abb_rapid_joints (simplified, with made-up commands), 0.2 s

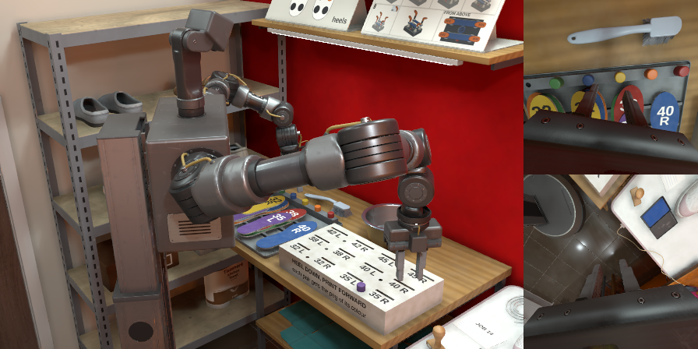R joints 119 36 -122 110 -68 17 -109, 503 -280 1025, 0 0 -100, 100 0 0, 32. L joints 83 86 -109 95 -55 -6 -68, 381 631 840, 17 4 -99, 24 -97 0, 44. Torso joints 755. Base. Camera 121 -1336 1722, 6 92 -39, 100 -8 -4
T_ROB_R: MoveAbsJ [118.6,35.6,-122.4,110.0,-68.4,16.7,-109.1], v10, fine, tool0;
T_ROB_R: g_MoveTo 31.7;
T_ROB_L: MoveAbsJ [83.4,85.9,-109.3,95.4,-55.0,-6.4,-68.0], v10, fine, tool0;
T_ROB_L: g_MoveTo 44.3;
Set_torso [755.2];
Set_base [0.0,0.0,0.0];

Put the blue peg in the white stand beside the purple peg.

T_ROB_L: MoveAbsJ [81.0,85.8,-109.7,88.1,-51.7,-2.9,-70.9], v200, fine, tool0;
